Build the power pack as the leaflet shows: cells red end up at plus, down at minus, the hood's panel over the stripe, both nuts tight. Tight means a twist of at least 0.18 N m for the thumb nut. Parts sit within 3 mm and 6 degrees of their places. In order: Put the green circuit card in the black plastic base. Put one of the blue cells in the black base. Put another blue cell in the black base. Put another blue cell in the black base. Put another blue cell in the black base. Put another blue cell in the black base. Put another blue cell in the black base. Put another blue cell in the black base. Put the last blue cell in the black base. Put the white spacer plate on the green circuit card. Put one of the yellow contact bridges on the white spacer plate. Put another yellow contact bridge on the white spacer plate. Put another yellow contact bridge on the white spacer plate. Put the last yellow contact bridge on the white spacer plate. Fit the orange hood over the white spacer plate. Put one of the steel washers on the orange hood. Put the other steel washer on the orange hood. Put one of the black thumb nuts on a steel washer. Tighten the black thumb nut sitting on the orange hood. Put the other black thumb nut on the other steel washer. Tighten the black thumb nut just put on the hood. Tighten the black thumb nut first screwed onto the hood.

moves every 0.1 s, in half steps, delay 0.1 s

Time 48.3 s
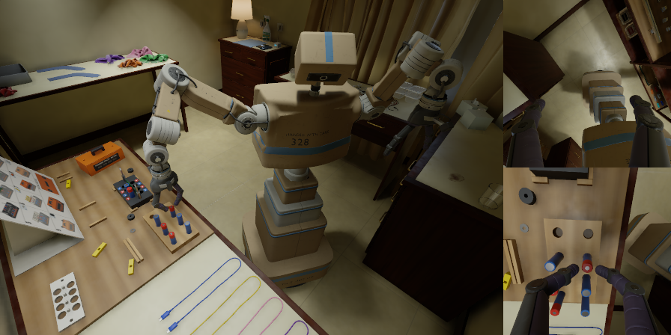C539 R437670395500600500571500571024t500480646i500520646e442577446 L632612408500600500403500475126t500575646i500426647e643552463

R502510502
hold
hold
hold
Rt500505500i500495500
hold
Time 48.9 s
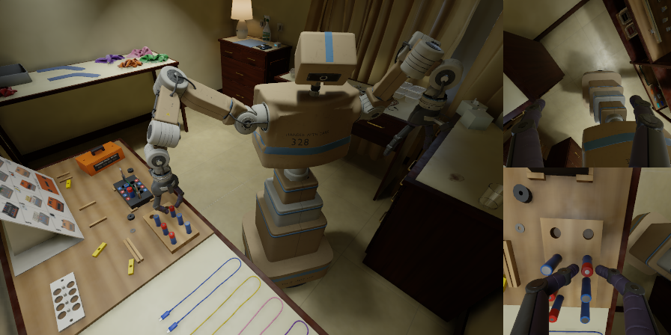C539 R437671395500600500571500571023t500480646i500520646e441578446 L632612408500600500403500475126t500575646i500426647e643552463

hold
Rt500505500i500495500
Rt500503499i500495498
Rt500510495i500484493
Rt500517492i500474487
Rt500519491i500473486
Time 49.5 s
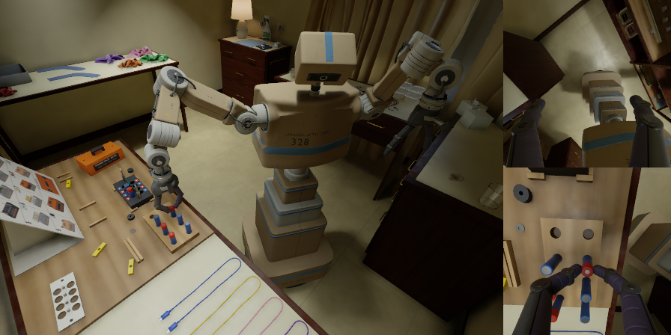C539 R437671395500600500571500571013t500485645i500515646e441578446 L632612408500600500403500475126t500575646i500426647e643552463

R502490502
R502476504
R502454504
R502432502
R502430502t500512495i500481492
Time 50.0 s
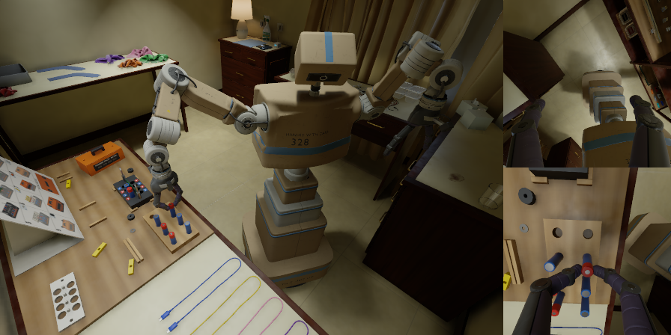C539 R437663395500600500571500571012t500486645i500515646e444574448 L632612408500600500403500475126t500575646i500426647e643552463

R502448502t500510496i500484494
R502470502t500508497i500486495
R500486502t500507497i500488495
hold
hold
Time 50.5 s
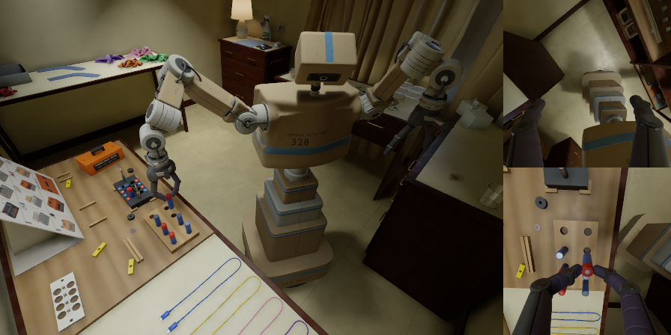C539 R437656395500600500571500571013t500485645i500515646e447570449 L632612408500600500403500475126t500575646i500426647e642552463

Rt500508497
R489488511
R464476525
R441464538
R424454547
